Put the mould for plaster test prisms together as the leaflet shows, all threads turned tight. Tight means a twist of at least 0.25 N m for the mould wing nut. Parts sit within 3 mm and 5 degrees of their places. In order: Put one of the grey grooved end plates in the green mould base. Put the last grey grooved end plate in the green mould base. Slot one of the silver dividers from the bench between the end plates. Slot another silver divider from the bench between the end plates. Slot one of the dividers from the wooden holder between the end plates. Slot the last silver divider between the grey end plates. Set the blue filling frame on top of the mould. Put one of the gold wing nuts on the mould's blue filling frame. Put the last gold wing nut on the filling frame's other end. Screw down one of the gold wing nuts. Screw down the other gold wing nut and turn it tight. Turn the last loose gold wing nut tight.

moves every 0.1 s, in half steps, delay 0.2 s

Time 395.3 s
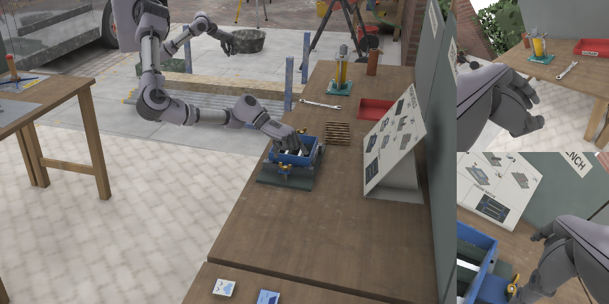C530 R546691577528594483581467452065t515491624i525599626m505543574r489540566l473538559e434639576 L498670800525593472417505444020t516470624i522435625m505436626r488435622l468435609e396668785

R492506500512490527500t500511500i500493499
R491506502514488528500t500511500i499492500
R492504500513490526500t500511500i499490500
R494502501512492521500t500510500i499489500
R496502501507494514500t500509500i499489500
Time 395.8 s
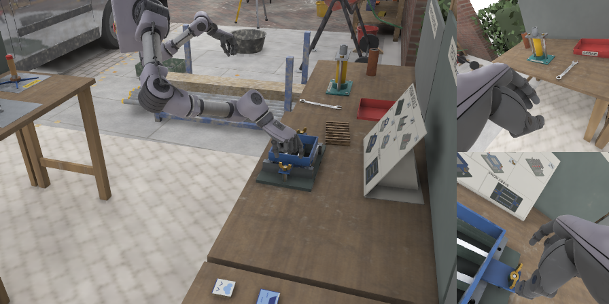C530 R544692578510599494589488456042t515509625i524588626m505543574r489540566l473538559e439628569 L498670800525593472417505444020t516470624i522435625m505436626r488435622l468435609e396668785

Rt500507500i499490500
Rt500506500i500495500
Rt500501500i500494500
Rt500503500i500494500
Rt500503499i500494499
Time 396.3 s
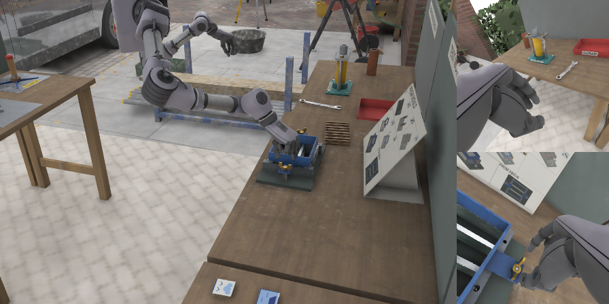C530 R542693578500600500592500460021t515522625i523573626m505543574r489540566l473538559e442622567 L498670800525593472417505444020t516470624i522435625m505436626r488435622l468435609e396668785

Rt501513497i499487496m500500497r500501498l500500498
Rt500502500i500499500m500501500r500501500l500499500
Rm500500501
Rr500500501l500500501
hold
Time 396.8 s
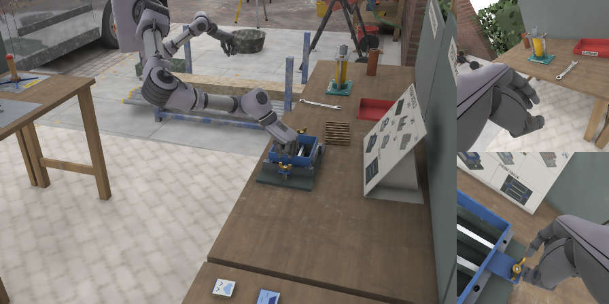C530 R542693578500600500592500460007t516531623i522561624m505544573r489540565l473538558e442623567 L498670800525593472417505444020t516470624i522435625m505436626r488435622l468435609e396668785

Ri500501500
hold
R500504500500492500500
R500506500500476500500
R500508500500464500500
R500510498500460500500
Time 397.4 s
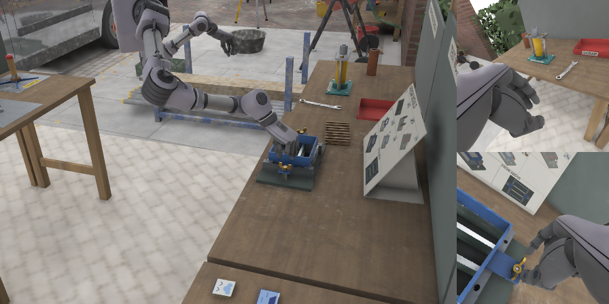C530 R542693578500600500593500463014t515526625i522567626m505543575r489541566l473538559e442622567 L498670800525593472417505444020t516470624i522435625m505436626r488435622l468435609e396668785

R500510500500462500500
R500510502500462500500
R502510500498460500500
R502510500498462500500
R500516500500472500500
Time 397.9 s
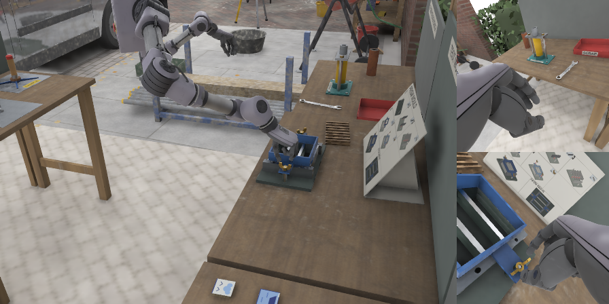C530 R542696578500600499600500498014t515526625i522567626m505543575r489541566l473538559e444614564 L498670800525593472417505444020t516470624i522435625m505436626r488435622l468435609e396668785

R500524498500486500500
R500530500500496500500
R500526502
R500516500500506500500
R500506498500516500500
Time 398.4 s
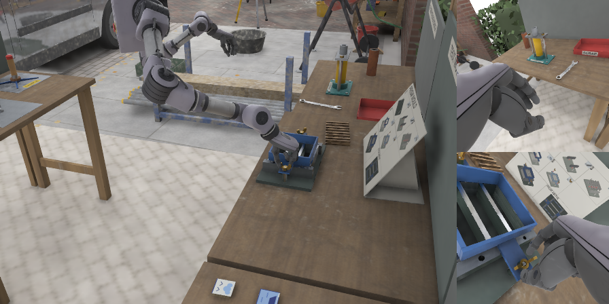C530 R543701578501600499599499514014t515526625i522567626m505543575r489541566l473538559e443621567 L498670800525593472417505444020t516470624i522435625m505436626r488435622l468435609e396668785

R498502500502524500500
R500500502502526500500
R500500500502536500500
R500500500502554500500
R498500501500566500500
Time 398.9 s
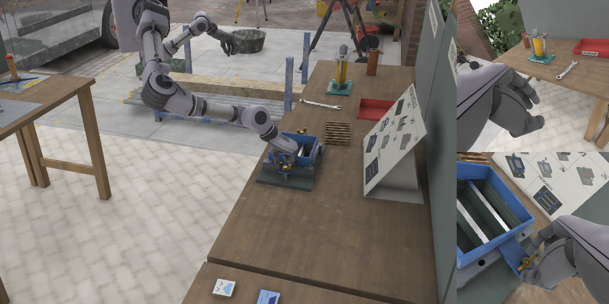C530 R542702578500600500600500497014t515526625i522567626m505543575r489541566l473538559e441627569 L498670800525593472417505444020t516470624i522435625m505436626r488435622l468435609e396668785

R498500501500570500500
R498500501500570500500
R498500501500570502500
R498500501498572501500
R498500501498572501500t503500500
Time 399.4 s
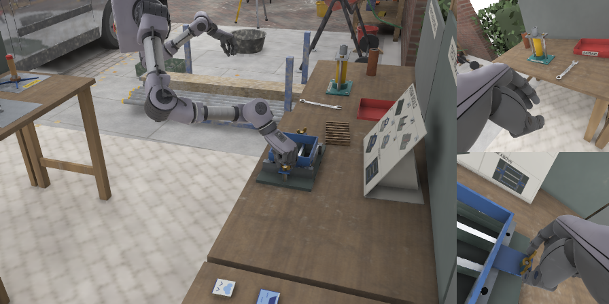C530 R542702578500600501582500443015t513526624i522568626m505543575r489540566l473538559e440641578 L498670800525593472417505444020t516470624i522435625m505436626r488435622l468435609e396668785

R498502501498570501500
R498502501500570502500t504500500
R498500501500570502500
R498500501500572502500t504500500i500499500
R500500502498568501500t505500500
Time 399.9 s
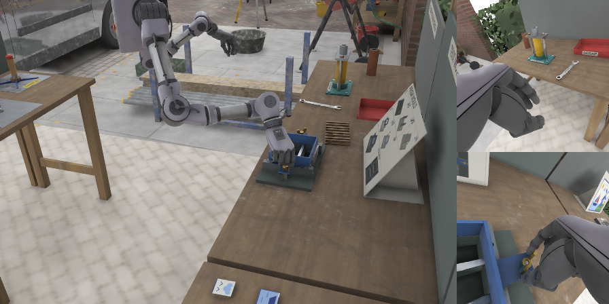C530 R542702578500600501534501406015t513526624i522568626m505543575r489540566l473538559e449656595 L498670800525593472417505444020t516470624i522435625m505436626r488435622l468435609e396668785

R500500502500568502500
R497500503500558500500i500498499
R498500501499548498500t507500500
R498502501499540496500
R495500503499540496500t509501500
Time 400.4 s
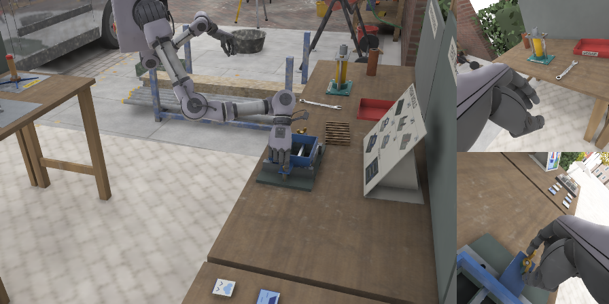C530 R542702579501600500479501402015t512526624i522568626m505543575r489540566l473538559e463658609 L498670800525593472417505444020t516470624i522435625m505436626r488435622l468435609e396668785

R495500503499530496500t510501500
Rt508502500
R496500501500506500500t505506500i499494499m500500498r500500498l500500499
Rt504508499i499492498m500500497r500500497l500500497
Rt505508499
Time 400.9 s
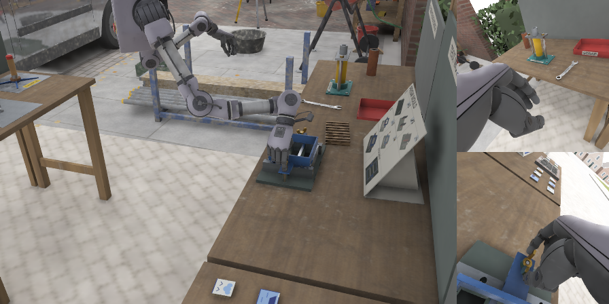C530 R542702579504600499459501409015t511526624i522568625m505543575r489540566l473538559e468657612 L498670800525593472417505444020t516470624i522435625m505436626r488435622l468435609e396668785

R496500501501496502500t505506499i499493498l500500499
R496500499501484504500t505502499i500497499m500500501r500500501l500500501
R496500499501476504500t505498500i500501500m500500502r500500502l500500502
R496500499501474504500t504496500r500500503l500500502
R499500498501468504500
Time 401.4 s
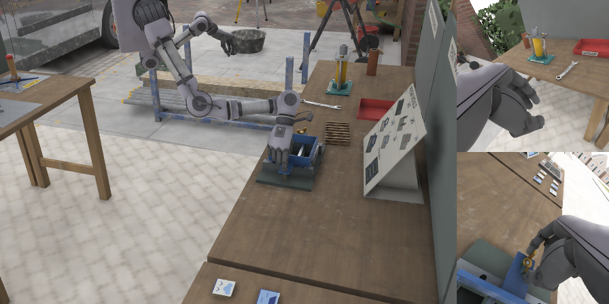C530 R542702579503600499465500406014t512527624i522568625m505543572r489540564l473538558e468658612 L498670800525593472417505444020t516470624i522435625m505436626r488435622l468435609e396668785

R500500498501462504500t502497501m500500501l500500501
R500486498501468502500
R500466500500484500500
R503452503500490500500t500502500
R506450510500488500500t500507499i500495499m500500499r500500499l500500499
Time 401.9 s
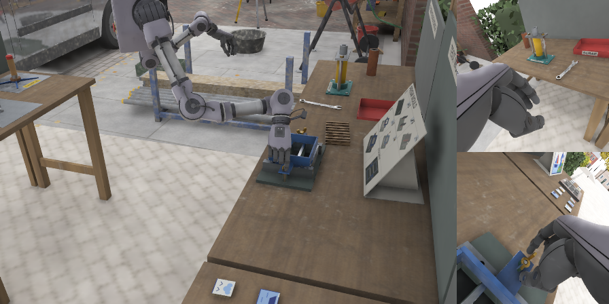C530 R541701579500600500490500401018t515523625i522569625m505543574r489540566l473538559e462658608 L498670800525593472417505444020t516470624i522435625m505436626r488435622l468435609e396668785

R507460516500480500500t500503500i500499500m500501500l500500501
R509472523500474502500t500504499i500497499m500500499l500500499
R510488527500468502500t499499500i500501500m500500501l500500501
R513496532500464502500r500500501
R511500531500460502500i500501501
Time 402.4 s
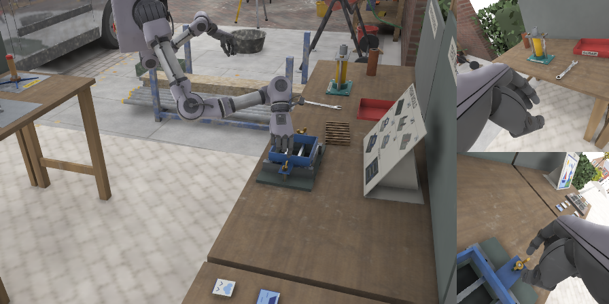C530 R543691583499600500506500400012t516528624i522566625m505544574r489540565l473538559e461657604 L498670800525593472417505444020t516470624i522435625m505436626r488435622l468435609e396668785

R513502532500462500500t500499500
R513502534500462500500
R511502533500462502500
R513502534500460502500
R513502532500462500500
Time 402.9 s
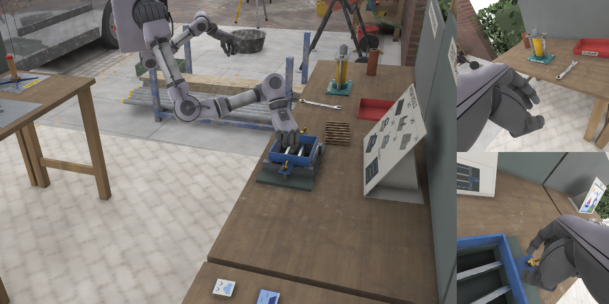C530 R546691591498600498539499408014t515526624i522567626m505544575r489541566l473538560e457659606 L498670800525593472417505444020t516470624i522435625m505436626r488435622l468435609e396668785

R513502532500462500500
R511502531500462502500
R511500531500460502500
R513500532500462500500
R513500532500462500500
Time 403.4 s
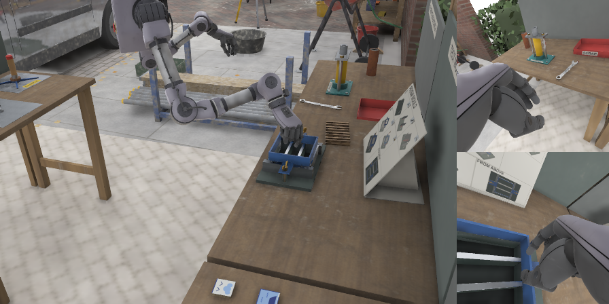C530 R549691599497600497568500427014t515526624i522567626m505544575r489541566l473538560e454661607 L498670800525593472417505444020t516470624i522435625m505436626r488435622l468435609e396668785

R511502533498462500500
R511502533498462500500
R513502534500462500500
R513500532500462500500
R514500530498460500500
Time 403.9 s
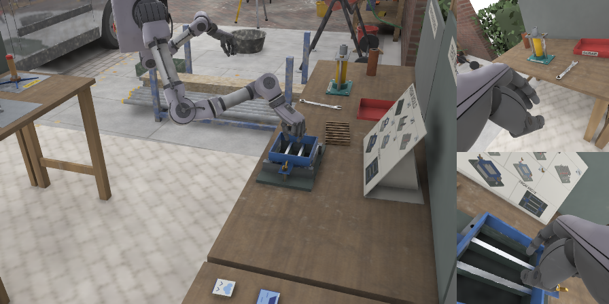C530 R553691607498600495589499454014t515526624i522567626m505544575r489541566l473538560e453662608 L498670800525593472417505444020t516470624i522435625m505436626r488435622l468435609e396668785

R511502531498462500500
R511502531500462500500
R513500534500462500500
R513500532498460500500
R511500531498462500500
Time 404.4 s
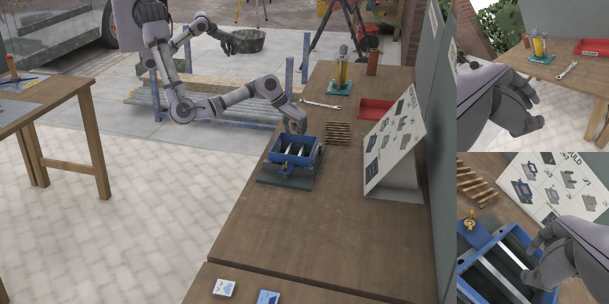C530 R556692616500600493599499487014t515526624i522567626m505544575r489541566l473538560e453662608 L498670800525593472417505444020t516470624i522435625m505436626r488435622l468435609e396668785

R511502533500460500500
R513502534500460500500
R513500532500462498500
R513500532499462498500
R511500531498462500500
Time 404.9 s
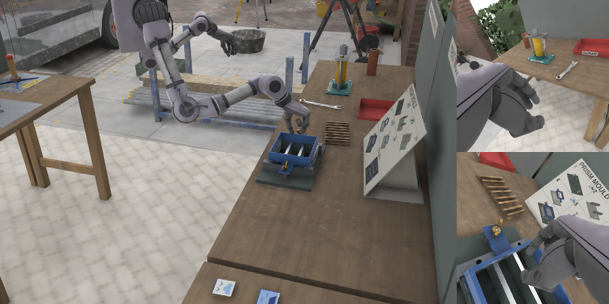C530 R559692624503600492598499522014t515526624i522567626m505544575r489541566l473538560e456662609 L498670800525593472417505444020t516470624i522435625m505436626r488435622l468435609e396668785

R511502531500462500500
R511502531500462500500
R511502531499462498500
R513500532499462498500
R513500532500460498500
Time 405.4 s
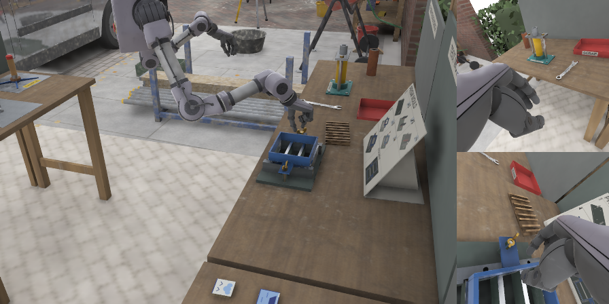C530 R562692632506600492585499553014t515526624i522567626m505544575r489541566l473538560e461661611 L498670800525593472417505444020t516470624i522435625m505436626r488435622l468435609e396668785

R513500532500460498500
R511502531500462500500
R509502531500464500500
R510500527500468500500
R510500521500474498500
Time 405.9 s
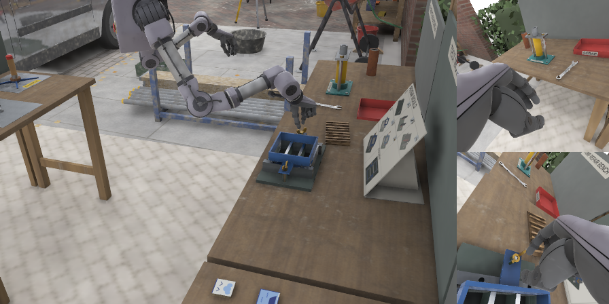C530 R566693640510599495562498579014t515526624i522567626m505544575r489541566l473538560e468659615 L498670800525593472417505444020t516470624i522435625m505436626r488435622l468435609e396668785

R507500514500482498500
hold
R500500502
hold
hold
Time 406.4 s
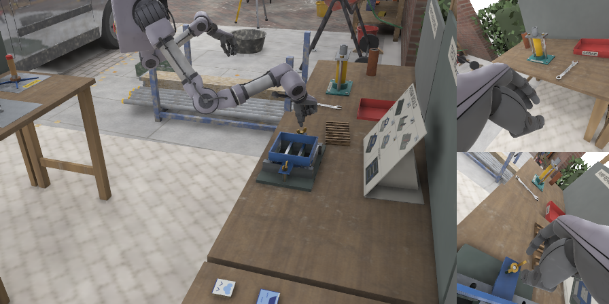C530 R567693644512599497547497588014t515526624i522567626m505544575r489541566l473538560e473657619 L498670800525593472417505444020t516470624i522435625m505436626r488435622l468435609e396668785

R500510500498498500500
R498524500498496500500
R498534500
R498536500
R500532500
R500526500
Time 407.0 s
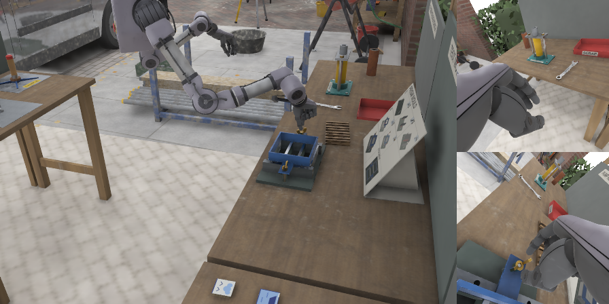C530 R567698644512599496546498589014t515526624i522567626m505544575r489541566l473538560e473658620 L498670800525593472417505444020t516470624i522435625m505436626r488435622l468435609e396668785

R500516498500508502500
R500506498501524504500
R502500499503534507500
R500500500504536509500
R502500500506536510500
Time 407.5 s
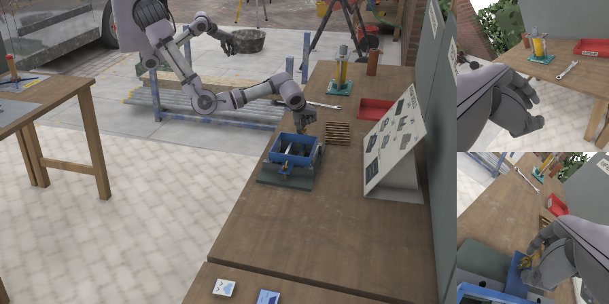C530 R567702644510599496555498583014t515526624i522567626m505544575r489541566l473538560e472659622 L498670800525593472417505444020t516470624i522435625m505436626r488435622l468435609e396668785

R500500498506538508500
R500500498504538507500
R500500498505540505500
R500502498503548505500
R499502498501560502500
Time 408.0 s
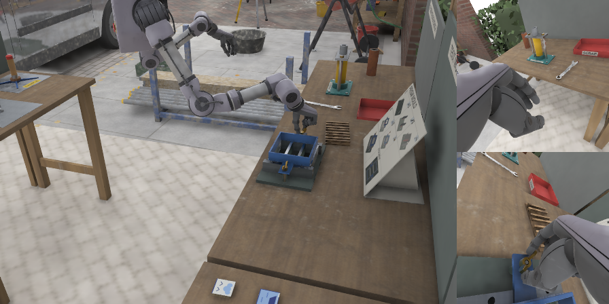C530 R567702644501600499579500561015t514526624i522567626m505544575r489541566l473538560e469662624 L498670800525593472417505444020t516470624i522435625m505436626r488435622l468435609e396668785

R499500498498570500500t503500501
R499500498498570500500
R499500498498572500500
R499500498498574500500t504501500
R496500499498574500500t505501500
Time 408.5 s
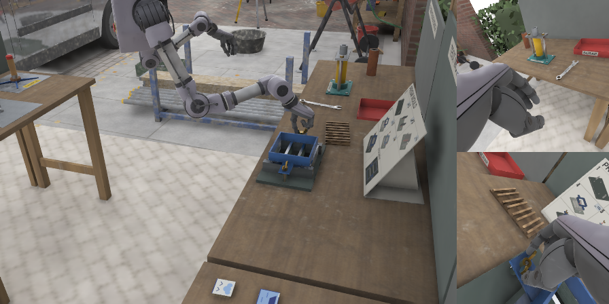C530 R567702644500600500599500511015t513525625i522567626m505544575r489541566l473538560e464666632 L498670801525593472417505444020t516470624i522435625m505436626r488435622l468435609e396668785

R498502500498572500500
R499502498498574500500t506501500
R497500497498574500500t507501500
R497500497498574500500t509501500
R497500497498576500500t510501500i500499499
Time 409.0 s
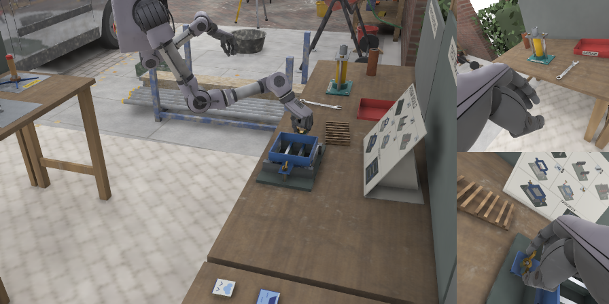C530 R566702644500600500587500451015t511525624i522567626m505544575r489541566l473538560e464667647 L498670801525593472417505444020t516470624i522435625m505436626r488435622l468435609e396668785

R497500497498558500500t511502500i500498499
Rt512502499
R497500495500512502500t514502500
R497500495t513503500
Rt506505499i500497499m500500499r500500499l500500499
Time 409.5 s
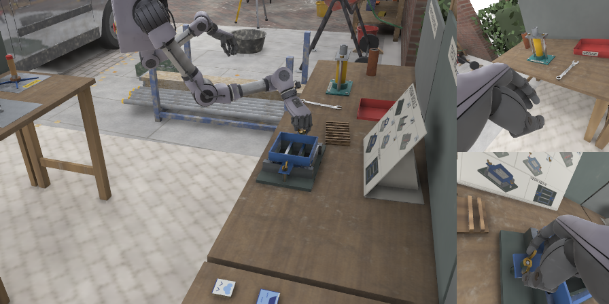C530 R566702644501600500559499419016t512524624i522568625m505544575r489541566l473538560e470663656 L498670801525593472417505444020t516470624i522435625m505436626r488435622l468435609e396668785

Rt504509498i499493498m500500497r500500498l500500498
R499500496500492500500t504508499i500494499
R499500496500476500500t504504500i500497500m500500499
R499500496500464500500t504500500i500501500m500500502r500500501l500500501
R501500496500460500500t502498500
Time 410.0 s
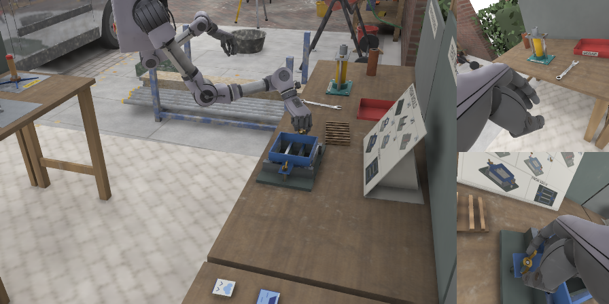C530 R566702644500600500562500421015t512526624i522567625m505544572r489541565l473538558e470663655 L498670801525593472417505444020t516470624i522435625m505436626r488435622l468435609e396668785

R500488498500468500500t501497500i500502500
R500468498
R494448501t500495500i500505500
R481438502t500493500i501507500
R461438501t500490500i501510500
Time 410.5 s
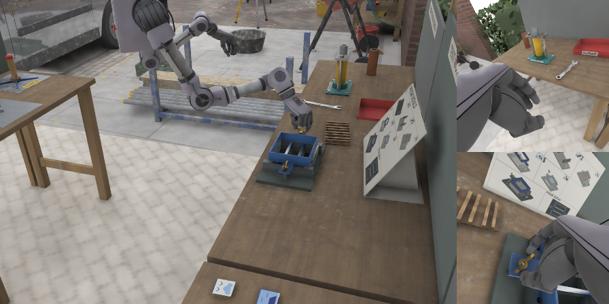C530 R566698643500600499578499438018t515523624i522569625m505544574r489541566l473538559e466666651 L498670800525593472417505444020t516470624i522435625m505436626r488435622l468435609e396668785

R445440499t500489500i501511500
R430446500t500488500i501511500
R419450502t500488500i501511500
R416454501t500488500i501511500
R418456501t500489500i501511500
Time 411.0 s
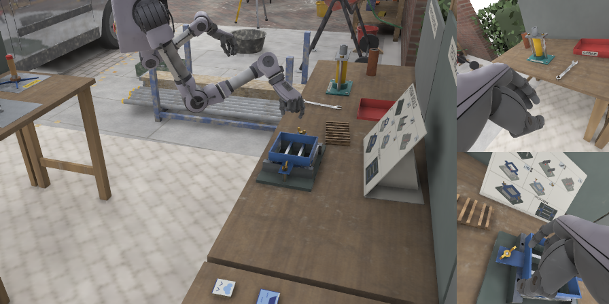C530 R553683644501600500578499438040t515509624i524585625m505544574r489541566l473538559e461668652 L498670800525593472417505444020t516470624i522435625m505436626r488435622l468435609e396668785

R428460500t500489500i501511500
R438466502t501489499
R459480501i501507499
R482490500t500496499
hold
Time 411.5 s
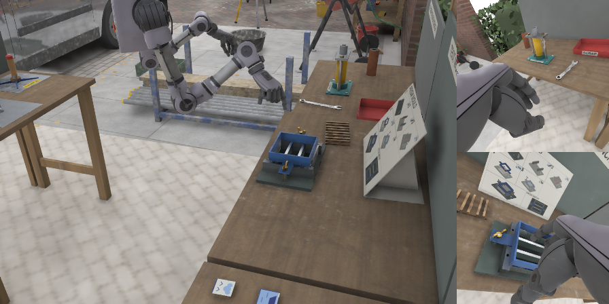C530 R535673644501600500578499438067t515491624i525601625m505544574r489541566l473538559e449671656 L498670800525593472417505444020t516470624i522435625m505436626r488435622l468435609e396668785

Rt500499500
hold
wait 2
R501500502
hold
hold
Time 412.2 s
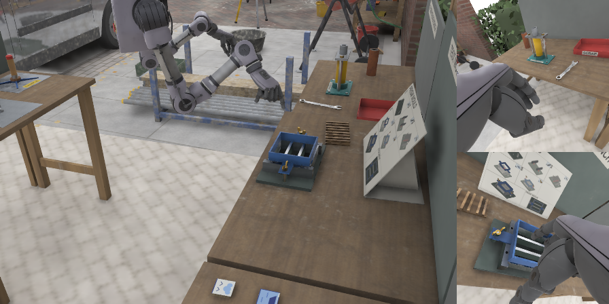C530 R533672644500600499578500438071t515488623i526604625m505544574r489541566l473538559e449671656 L498670800525593472417505444020t516470624i522435625m505436626r488435622l468435609e396668785

hold
hold
hold
hold
hold
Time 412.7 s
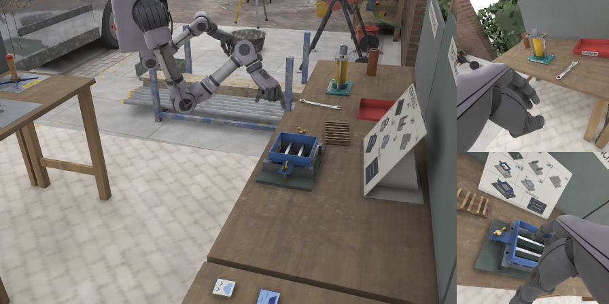C530 R534672644500600499578500438071t515488623i526604625m505544574r489541566l473538559e449671657 L498670800525593472417505444020t516470624i522435625m505436626r488435622l468435609e396668785

hold
hold
hold
hold
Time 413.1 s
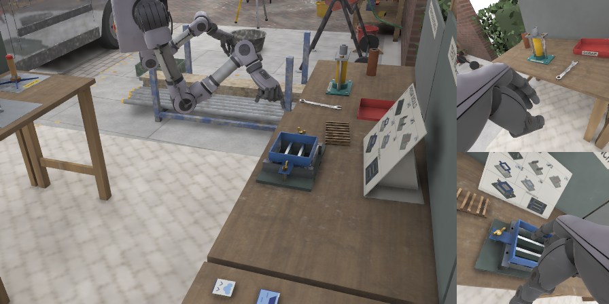C530 R534672644500600499578500438071t515488623i526604625m505544574r489541566l473538559e449671657 L498670800525593472417505444020t516470624i522435625m505436626r488435622l468435609e396668785

hold
hold
hold
hold
hold
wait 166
done
